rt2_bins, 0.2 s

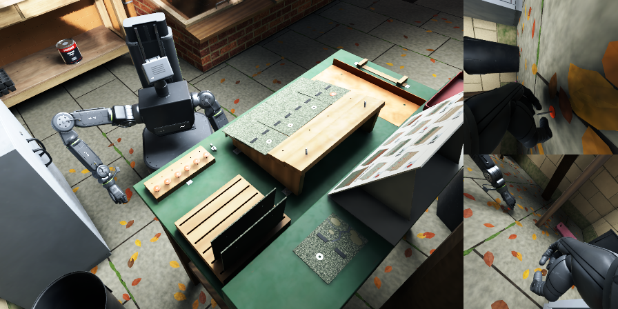R 382 -332 258, 0 0 -100, 87 50 0, 5, tips 14 27 91, 15 52 92, 5 36 62, -9 34 55, -18 33 50. L 586 116 20, 61 22 -76, -34 94 0, 8, tips 15 -25 91, 15 -54 92, 5 -36 63, -8 -34 56, -18 -33 50. Base. Camera 1391 137 1625, -64 9 -76, 22 97 -8

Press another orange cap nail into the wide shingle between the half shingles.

0 128 128 128 128 128 128 240 128 128 128 128 128 128 128 128 128 128 128 128 128 128 128 128 128 128 128 128 128 250 128 124 128 128 132 128 128 128 128 128 128 128 128 128 128 128 128 128
